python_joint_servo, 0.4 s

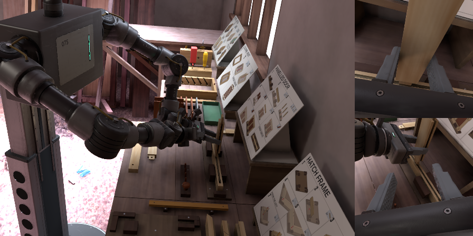R joints 71 10 -105 84 -7 -4 -131, 544 161 248, 19 87 -46, 93 -1 37, 56. L joints 59 33 -132 87 70 -73 -106, 605 342 147, 88 34 -34, 36 -93 0, 41. Torso joints 910. Base. Camera 878 -1045 1015, -28 83 -49, 93 36 7
right.servo_j([1.241, 0.169, -1.832, 1.458, -0.129, -0.069, -2.287])
right.gripper.move(0.056)
left.servo_j([1.022, 0.579, -2.306, 1.520, 1.227, -1.269, -1.843])
left.gripper.move(0.041)
torso.move(0.910)
base.move(0.000, 0.000, 0.000)

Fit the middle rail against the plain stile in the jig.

right.servo_j([1.240, 0.168, -1.833, 1.455, -0.129, -0.067, -2.288])
left.servo_j([0.950, 0.582, -2.205, 1.469, 1.199, -1.211, -1.873])
left.gripper.move(0.032)
